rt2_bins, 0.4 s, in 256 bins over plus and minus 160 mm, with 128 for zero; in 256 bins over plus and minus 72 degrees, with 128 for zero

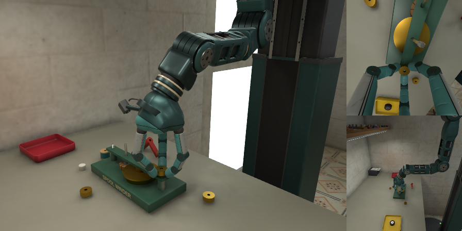R 393 72 73, -1 0 -100, -100 6 1, 20, tips 0 -18 152, 16 9 152, -15 9 152. Base. Camera 628 484 340, -51 -80 -31, -84 54 0

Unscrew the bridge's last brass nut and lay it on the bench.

0 128 128 130 128 128 112 215 128 121 131 136 132 131 120 132 131 128 128 128
